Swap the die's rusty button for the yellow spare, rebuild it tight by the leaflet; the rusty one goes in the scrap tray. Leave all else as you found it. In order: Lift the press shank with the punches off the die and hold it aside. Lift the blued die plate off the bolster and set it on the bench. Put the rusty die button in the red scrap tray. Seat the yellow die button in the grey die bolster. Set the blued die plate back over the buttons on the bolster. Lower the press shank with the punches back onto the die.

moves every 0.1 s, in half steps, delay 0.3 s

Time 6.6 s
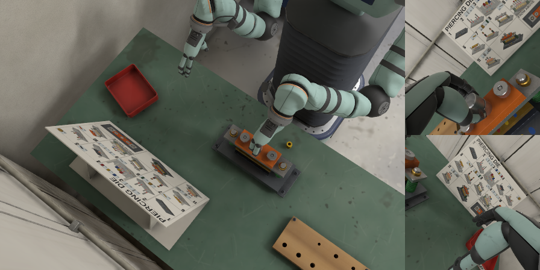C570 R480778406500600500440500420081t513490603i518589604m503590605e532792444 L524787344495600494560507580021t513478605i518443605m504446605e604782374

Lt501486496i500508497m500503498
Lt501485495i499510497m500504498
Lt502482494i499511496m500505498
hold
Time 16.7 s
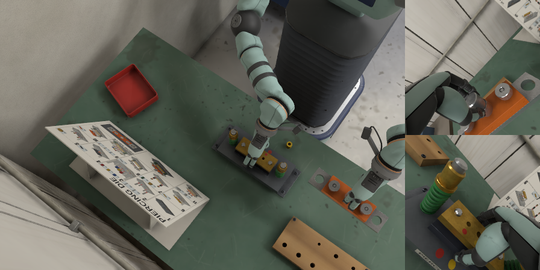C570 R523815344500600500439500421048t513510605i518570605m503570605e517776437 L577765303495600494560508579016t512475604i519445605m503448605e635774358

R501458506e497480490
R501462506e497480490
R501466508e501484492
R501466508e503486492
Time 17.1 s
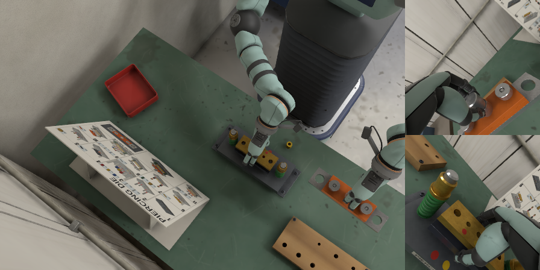C570 R523810344500600500439500421048t513510605i518569605m503570605e517775436 L577765303495600494560508579016t512475604i519445605m503449605e635774358

R503466508e501486492
R503466508e501486492
R501466506e503486492
Re503488494
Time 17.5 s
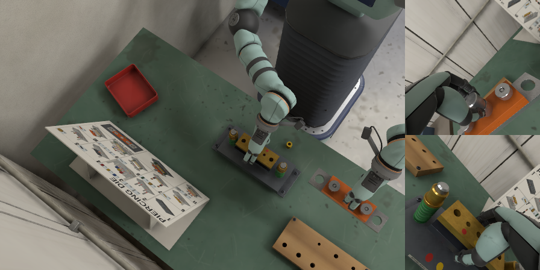C570 R523805344500600500439500421048t513510605i518569605m503570605e516773435 L577765303495600494560508579016t512475604i519445605m503449605e635774358

R501484508
hold
hold
R512486521
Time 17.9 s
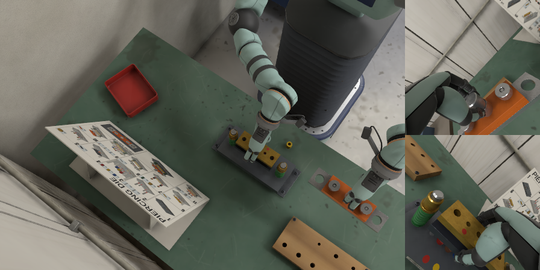C570 R523801344500600500439500421048t513510605i518569605m503570605e516771435 L577765303495600494560508579016t512475604i519445605m503449605e635774358

R523486536
R534486551
R541488564e492526523
R536496573e473518530
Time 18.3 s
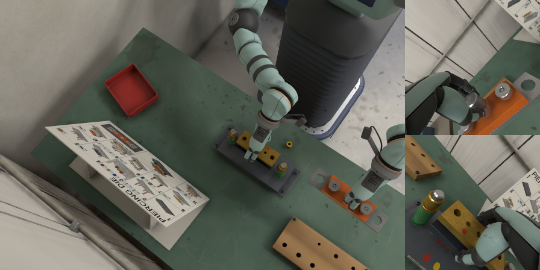C570 R524801345500600500439500421048t513510605i518569605m503570605e516772435 L577765303495600494560508579016t512475604i519445605m503449605e635774358

R527504581500500500500e463514535
R517516580e471524538
R510528571e484534541
R503540554e497540540
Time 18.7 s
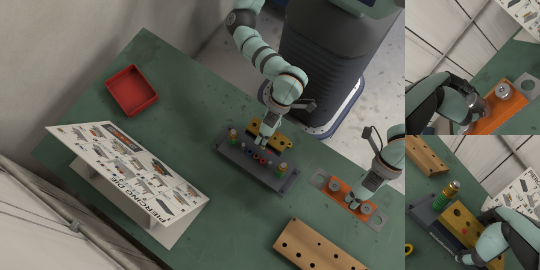C570 R532802357500600499439499421048t513510605i518569605m503570605e513779441 L577765303495600494560508579016t512475604i519445605m503449605e635774358

R499546538e497532536
R496544526e494518526
R497532516e495508514
R499518510e497502506
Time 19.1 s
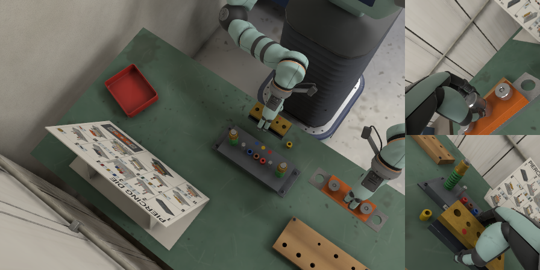C570 R534810371500600499439499420048t513510605i518569605m503570605e509787451 L577765303495600494560508579016t512475604i519445605m503448605e635774358

R499506508e498498502
R501500506e498496500
R501506506t502532492i499479496m501489498
Rt500511499i500493500m500496500
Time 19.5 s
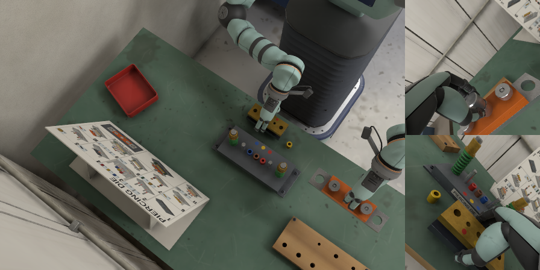C570 R533820374500600500439500421048t513510605i518569605m503570605e508791456 L577765303495600494560508579016t512475604i519445605m503449605e635774358

R499498506t500499500i500501500m500501500
R499498506i500501500m500501500
Rt500498500i500502500m500502500
Rt500498500i500502500m500502500
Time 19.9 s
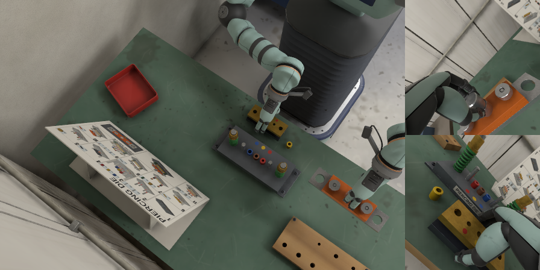C570 R533822374500600499439499421048t513509605i518570605m504571605e508791456 L577765304495600494560508579016t512475604i519445605m503449605e635774358

Rt500495499i500505500m500505500
Rt500490499i500510500m500510500
Rt500492500i500508500m500508500
Rt500496500i500503500m500504500
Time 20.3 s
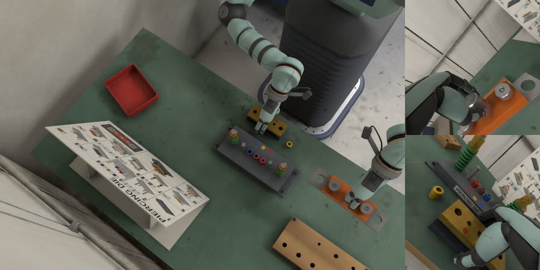C570 R533823374500600500439500421054t513506605i518572605m503573605e508791456 L577765303495600494560508579016t512475604i519445605m503448605e635774358

Rt500501501i500498500m500499500
Rt500502500m500497500
Rm500498500
hold
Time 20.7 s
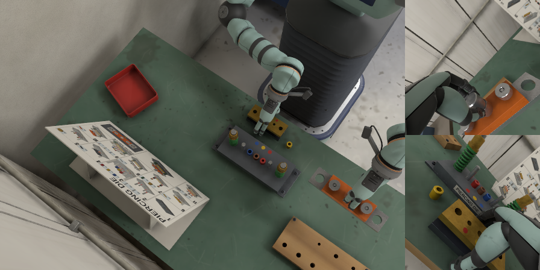C570 R533823374500600500439500421071t513498604i518581606m503581605e508791456 L577765304495600494560508579016t512475604i519445605m503449605e635774358

hold
R499478506
R499460506
R501446506
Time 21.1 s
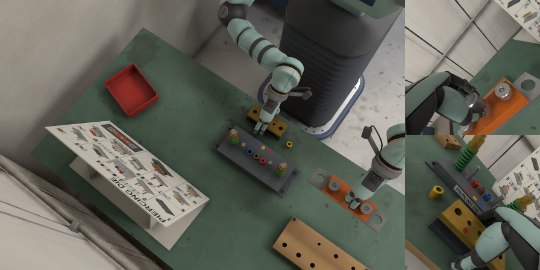C570 R533823374500600500439500421067t513500604i518579606m503579605e508791456 L577765303495600494560508579016t512475604i519445605m503449605e635774358

R502440504
R498450498e498480478
R495462488
R487476469
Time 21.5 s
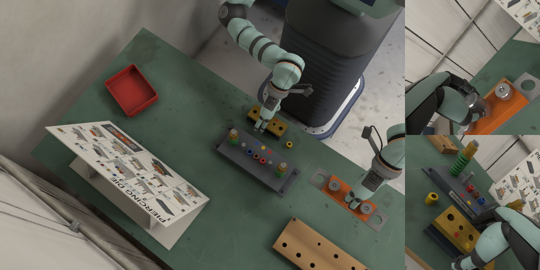C570 R533816374500600499439499421067t513500604i518579606m503579605e508790455 L577765303495600494560508579016t512475604i519445605m503449605e635774358

R482484450t500504500i500498500m500498500
R475486436t500509500i500493500m500492500
R472486425t500513500i500489500m500488500
R472486427i500489500m500488500
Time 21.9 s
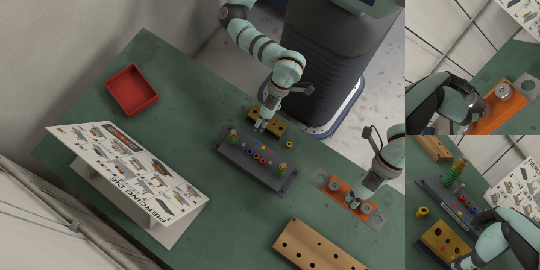C570 R532808369500600500439500421067t513500604i518579606m503579605e508786450 L577765304495600494560508579016t512475604i519445605m503449605e635774358

R475486436t500505500i500496500m500495500
R480486452t500503500i500496500m500496500
R486488471498498500500t500508499i500494499m500497499
R493492487t500501500i500498500m500498500
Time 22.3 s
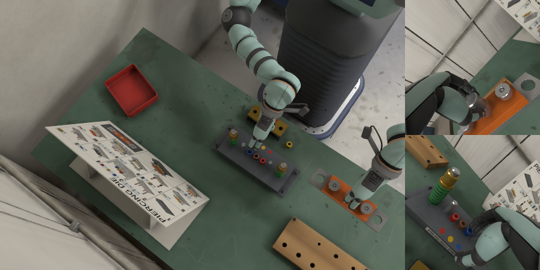C570 R526807353500600501439501421046t513511604i518569606m503568606e511776440 L577765303495600494560508579016t512475604i519445605m503449605e635774358

Rt500509499i500494499m500496499
Rt500497500i500501500m500501500
R499494508m500501500
R499496508t500500501i500499500m500498500
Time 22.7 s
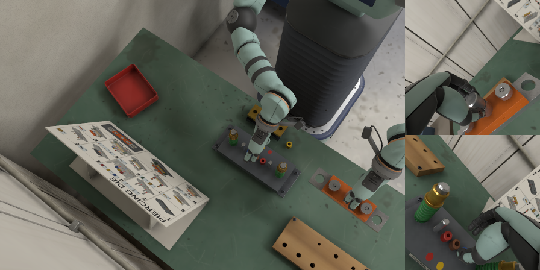C570 R523805344500600501440501420035t513516604i518563605m503564605e514770435 L577765303495600494560508579016t512475604i519445605m503449605e635774358

R501510506t500503500i500498500m500499500
R503524506498502502500t500508500i500495500m500497500
R501528506t499500500i500501500m500501500
R499526506498500500500t500503500i500498500m500498500
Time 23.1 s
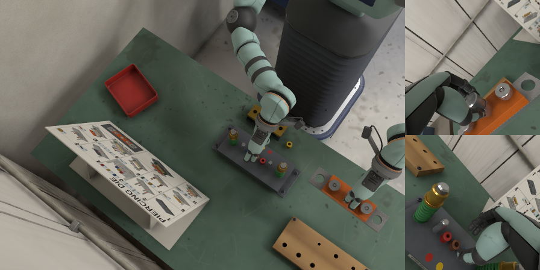C570 R523805344500600500440500420036t513515604i518563605m503564605e514770435 L577765304495600494560508579016t512475604i519445605m503449605e635774358

R499524506t500498500i500500501
R499520508i500499500
R501508508
R501498506
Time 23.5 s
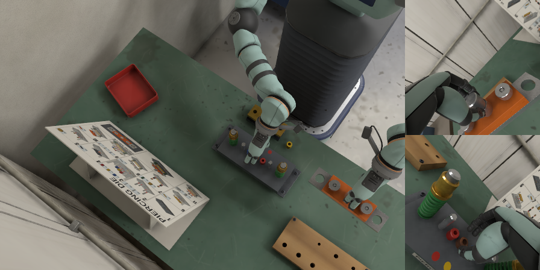C570 R523812344500600500439499421030t513519604i518561605m503562605e515772436 L577765303495600494560508579016t512475604i519445605m503449605e635774358

hold
Rt500502500i500498500m500498500
Rt500504500i500496500m500496500
Rm500496500
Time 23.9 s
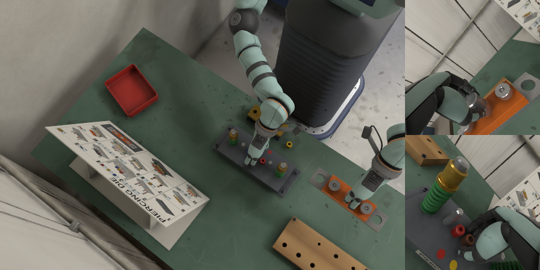C570 R523816344500600500439499420029t513518604i518560605m503561605e516773436 L577765304495600494560508579016t512475604i519445605m503449605e635774358

Rt500504500i500496500m500496500
Rt500504500i500496500m500496500
Rt500504500i500496500m500496500
Rt500504500i500496500m500495500
Rt500504500i500496500m500495500
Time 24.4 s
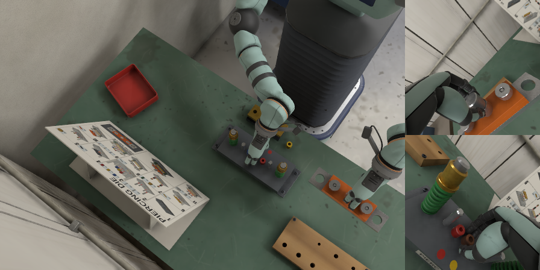C570 R523816344500600500439499420022t513521604i518556605m503556605e516773436 L577765304495600494560508579016t512475604i519445605m503449605e635774358

Rt500504500i500496500m500495500
Rt499500500i500495500m500495500
Rt500504499i500499499m500500499
Rt501508498i500497499m500499499
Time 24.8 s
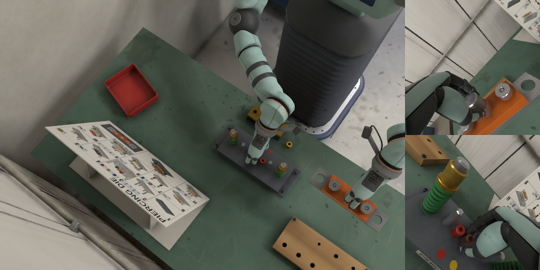C570 R523816344500600500439499420015t513524605i518552605m503551605e516773436 L577765304495600494560508579016t512475604i519445605m503449605e635774358

Rt501510497i500497498
Ri500495498m500498499
Rm500497499
Rt500505499i499496499
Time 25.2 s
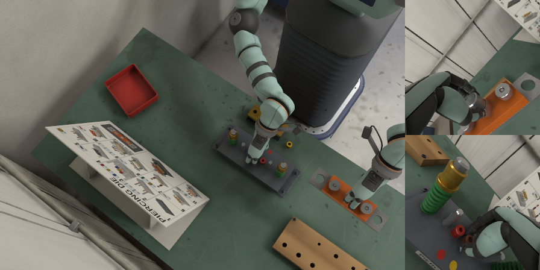C570 R523816344500600500439499420013t513525605i518550605m503550605e516773436 L577765303495600494560508579016t512475604i519445605m503448605e635774358

hold
hold
R501488506
R501480506e497486494
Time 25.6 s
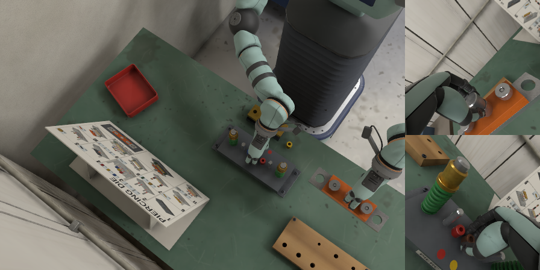C570 R523816344500600500439499420011t513526604i518550605m503550605e516773436 L577765304495600494560508579016t512475604i519445605m503449605e635774358

R499468508
R499458508
R499442506
R494430505
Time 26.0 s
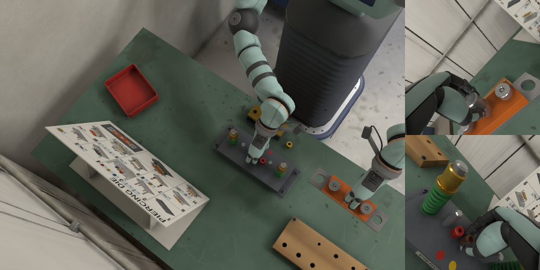C570 R524814344500600499439499420012t513525604i517550605m503550605e515772436 L577765303495600494560508579016t512475604i519445605m503449605e635774358

R480432504
R460444503
R434462500
R416480501
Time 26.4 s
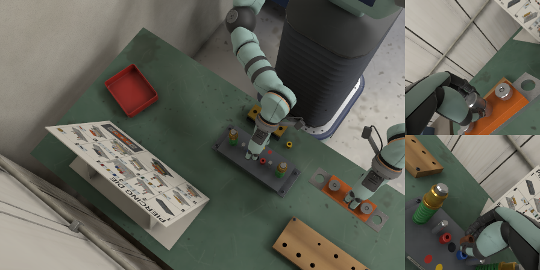C570 R523803344500600499439499420012t513525604i517550605m503550605e513769435 L577765303495600494560508579016t512475604i519445605m503449605e635774358

R404488514500500500500
R403492532
R408494546t500507498e451498538
R411494557t500508498
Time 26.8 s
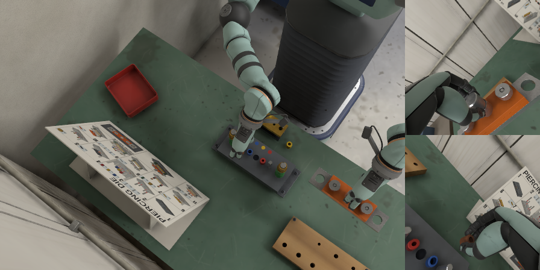C570 R509796342500600500439500420012t513525604i517550605m503550605e508763435 L577765303495600494560508579016t512475604i519445605m503449605e635774358

R416494565 L501480508
R420494569i500496499
R420494571i500495499
R422496572
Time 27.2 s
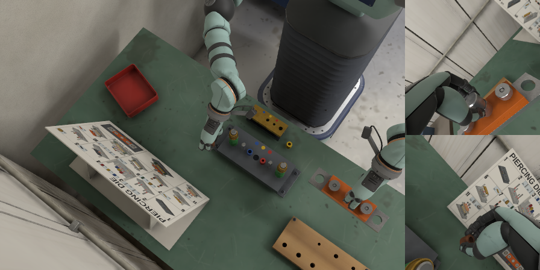C570 R488795350500600500439500420012t513526604i517550605m503550605e497764444 L577765303495600494560508579016t512475604i519445605m503449605e635774358

R424496572i500495498
R421494574i500496499
R421494574t500506499i500497499
R424496572
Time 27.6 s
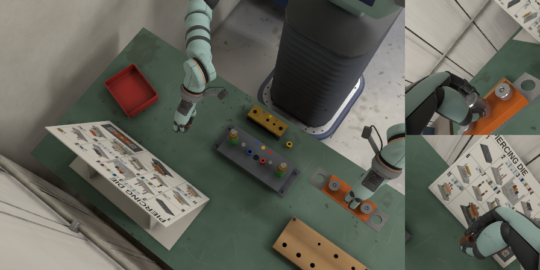C570 R470795365500600500440499420011t512526604i518550605m503550605e486766458 L577765304495600494560508579016t512475604i519445605m503449605e635774358

R422496572t501508498i499495498
R422494572
R421494574
R422496572
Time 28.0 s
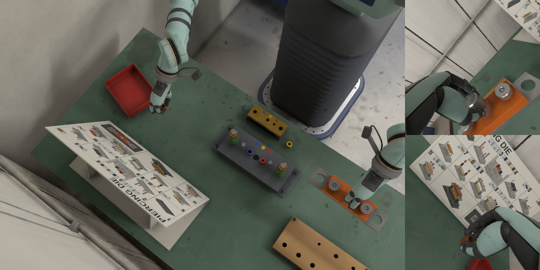C570 R452795379500600500440500420012t512526605i518550605m503550605e479766471 L577765304495600494560508579016t512475604i519445605m503449605e635774358

R428504566
R439514561
R454530546
R469544533
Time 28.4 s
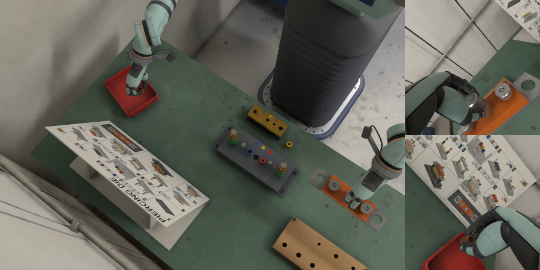C570 R434795394500600500440500420011t513526605i518550605m503550605e476764482 L577765304495600494560508579016t512475604i519445605m503449605e635774358

R484542521
R495534510t501507498i500496499
R501518506t501506498i500497499
Rt500505499
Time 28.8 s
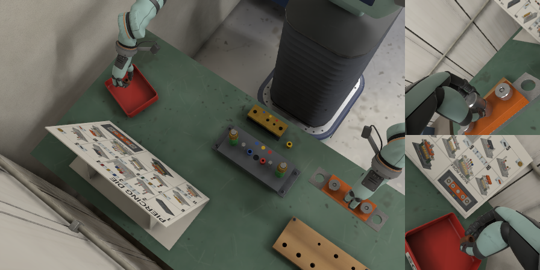C570 R423802404500600500440500420011t513526605i518550605m503550605e475766486 L577765304495600494560508579016t512475604i519445605m503449605e635774358

hold
hold
hold
hold
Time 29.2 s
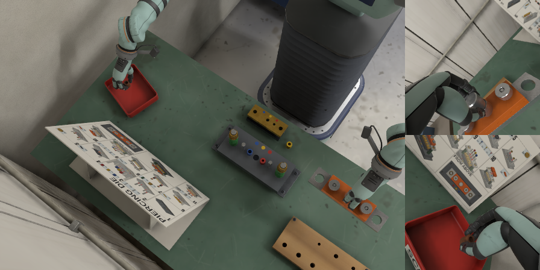C570 R422808404500600500439500420011t513526604i518550605m503550605e476768486 L577765304495600494560508579016t512475604i519445605m503448605e635774358

hold
R502494502
hold
hold
R503496506
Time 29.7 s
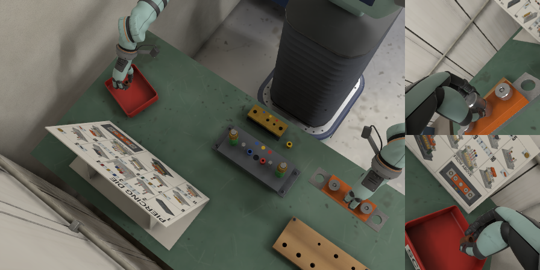C570 R422808404500600500439500420012t512526605i518550605m503550605e476768486 L577765304495600494560508579016t512475604i519445605m503449605e635774358

hold
R501504506
R501518506
R501532506
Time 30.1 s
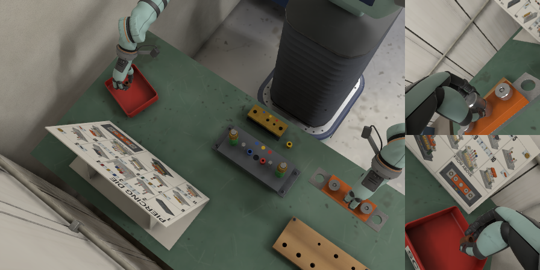C570 R423808404500600500439500420012t512526605i518550605m503550605e476768486 L577765304495600494560508579016t512475604i519445605m503449605e635774358

R501540506
R503536506
R503522506
R504512504
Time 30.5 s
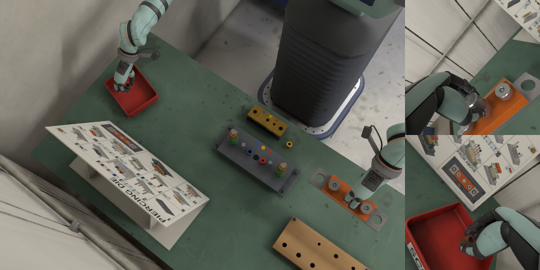C570 R422814404500600500439500420012t512526605i518550605m503550605e477770485 L577765304495600494560508579016t512475604i519445605m503449605e635774358

R501510506
R501506506t501503499i500499499m500499499
Rt500501500i500499500m500499500
Rt500499500i500501500m500501500
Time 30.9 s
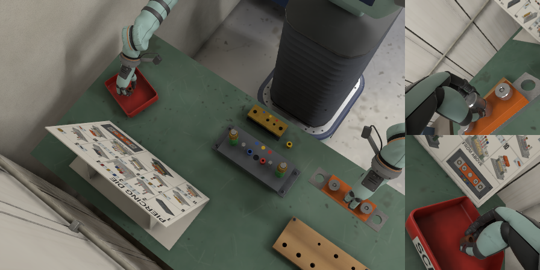C570 R423819404500600500439500420012t512526605i518550605m503550605e478772485 L577765304495600494560508579016t512475604i519445605m503449605e635774358

Rt500498500i500502500m500502500
Rt500497500i500503500m500503500
Rt500497500i500503500m500503500
Rt500493500i500508500m500509500
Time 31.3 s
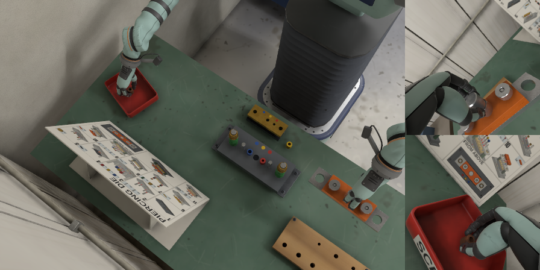C570 R423820404500600500439500420014t512524605i518551605m503551605e479773484 L577765304495600494560508579016t512475604i519445605m503449605e635774358

Rt500495500
Rt500497500
hold
Ri500501500
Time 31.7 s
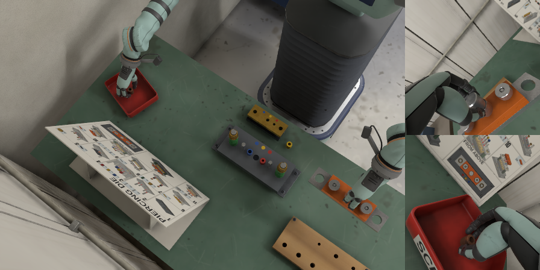C570 R423820404500600500439500420024t512520605i518556605m503557605e479773484 L577765304495600494560508579016t512475604i519445605m503449605e635774358

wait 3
R501476506
R502454504
R508442503
R516434499e488472501
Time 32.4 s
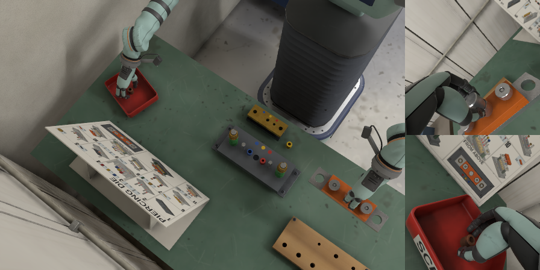C570 R423820404500600500439500420030t512518605i518560605m503561605e479773484 L577765304495600494560508579016t512475604i519445605m503449605e635774358

R533430493
R553432486i500501500
R572440478
R587450471
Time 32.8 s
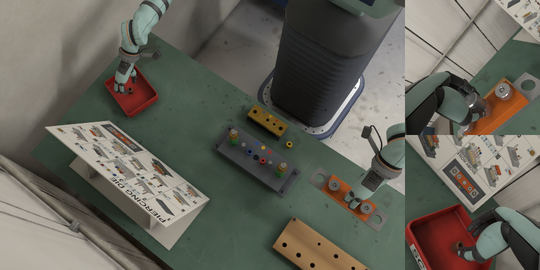C570 R424809403500600500439499420030t512518605i518560605m503561605e476768486 L577765304495600494560508579016t512475604i519445605m503448605e635774358

R597468468
R601482466
R601492465
R601496465500498498500
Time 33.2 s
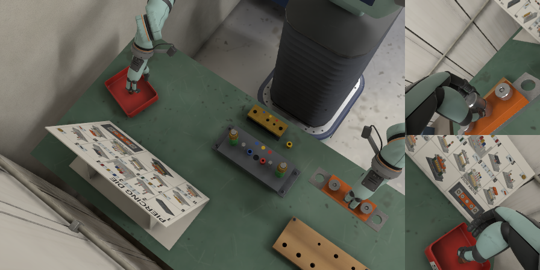C570 R439797398499600500439499421030t512518605i518561605m503561605e475766488 L577765304495600494560508579016t512475604i519445605m503449605e635774358

R603496467
R601494466
R601496466
R601496466
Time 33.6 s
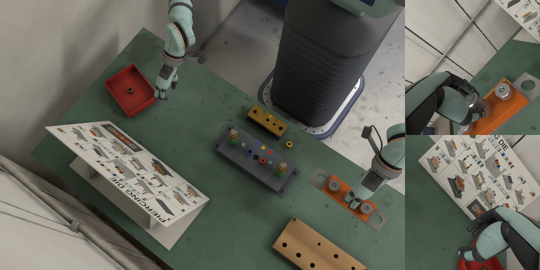C570 R461795389499600500440500420030t512518605i518561605m503561605e477768482 L577765304495600494560508579016t512475604i519445605m503449605e635774358

R601496466
R601494466
R601496466
R601496466
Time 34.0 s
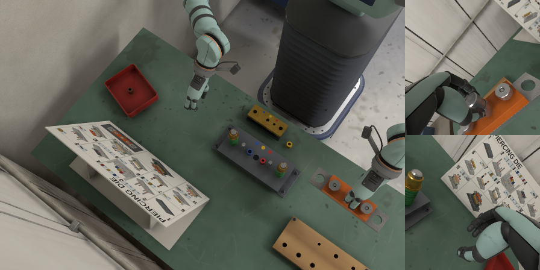C570 R484795381500600500440500420030t512518605i518561605m503561605e482771471 L577765304495600494560508579016t512475604i519445605m503449605e635774358

R599494468
R601494468
R601496468
R599500468
